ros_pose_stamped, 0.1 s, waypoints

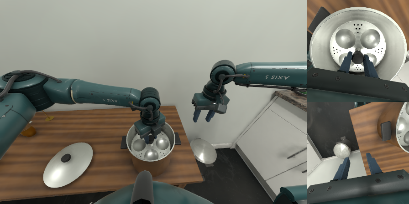R 402 -236 222, 1 1 -100, 4 100 1, 46. L 366 -14 156, 0 0 -100, 53 -85 0, 31. Base. Camera 115 -6 551, 79 -6 -62, -7 -100 0
right_pose: {position: {x: 0.4015, y: -0.2364, z: 0.2224}, orientation: {x: 0.020, y: 1.000, z: 0.004, w: 0.004}}
right_gripper: {position: 0.0455}
left_pose: {position: {x: 0.3660, y: -0.0136, z: 0.1557}, orientation: {x: -0.962, y: -0.274, z: 0.000, w: 0.001}}
left_gripper: {position: 0.0311}
base: {forward: 0.0000, left: 0.0000, turn_left: 0.000}

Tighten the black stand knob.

right_pose: {position: {x: 0.4016, y: -0.2364, z: 0.2227}, orientation: {x: 0.021, y: 1.000, z: -0.002, w: 0.003}}
left_pose: {position: {x: 0.3659, y: -0.0134, z: 0.1568}, orientation: {x: -0.964, y: -0.267, z: 0.000, w: 0.001}}
left_gripper: {position: 0.0001}
base: {forward: 0.0000, left: -0.0003, turn_left: 0.000}
